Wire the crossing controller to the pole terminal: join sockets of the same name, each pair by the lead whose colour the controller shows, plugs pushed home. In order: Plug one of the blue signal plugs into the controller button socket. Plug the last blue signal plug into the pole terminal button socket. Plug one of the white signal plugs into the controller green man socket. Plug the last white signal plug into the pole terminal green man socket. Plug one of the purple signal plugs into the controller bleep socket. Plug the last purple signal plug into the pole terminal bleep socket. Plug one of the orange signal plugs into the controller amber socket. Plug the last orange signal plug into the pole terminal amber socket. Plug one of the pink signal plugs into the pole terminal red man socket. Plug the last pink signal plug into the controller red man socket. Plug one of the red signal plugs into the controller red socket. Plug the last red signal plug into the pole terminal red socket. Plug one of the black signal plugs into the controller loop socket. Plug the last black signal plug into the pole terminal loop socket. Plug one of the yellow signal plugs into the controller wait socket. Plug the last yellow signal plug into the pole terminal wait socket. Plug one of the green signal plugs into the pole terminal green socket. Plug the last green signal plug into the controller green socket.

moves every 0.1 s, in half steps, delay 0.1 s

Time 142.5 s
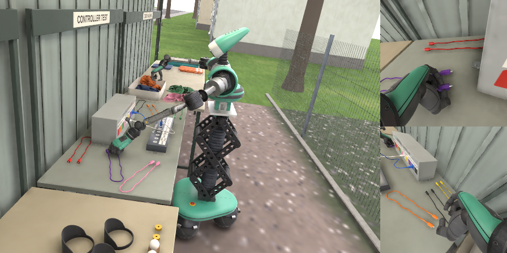C520 R448644877514596474412500452012t517528606i518566608m506544574r490540566l479539560e544598898 L415700645481596521576501565003t518467605i520442605m506457572r490460564l479461557e517612661

Lt501484492i502514493m500500497r500500497
Lt500489495i502511496m500500497r500500497l501499498
Lt500491496i502509497m500500497r500500497l500500498
Lt500490495m500500497l500500498
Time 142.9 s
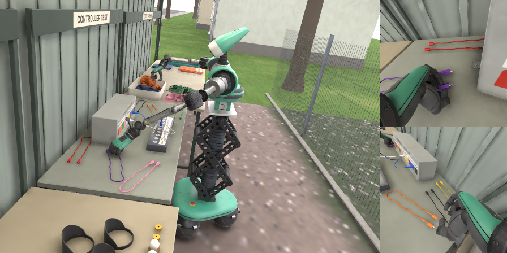C520 R448644877514596474412500452012t517528606i518566608m506544574r490540566l479539560e544598898 L415700645481596521576501565002t519466606i519442606m506456569r490460561l479460555e517612661

Lt500487493i502512494m500500497r500499497l500500498
Lt501485491i502514492m500500497l500499498
Lt501482489i502516490m500500497r500499498
Lt502480488i503518489m500499498r500499498l500499499
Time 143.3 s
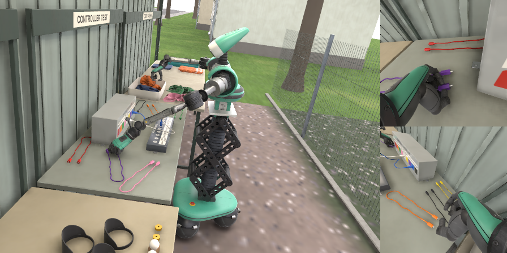C520 R448644877514596474412500452012t517528606i518566608m506544574r490540566l479539560e544598898 L415700645481596521576501565002t518466606i519442606m506456565r490459558l479459552e517612661

Lt501484491i503515492m500499498l500499499
Lt501489494i502511495m500499498r499499498l500499498
L500498498t501488493m500499499r499499499
L500488498t501485491i503514493r499498499
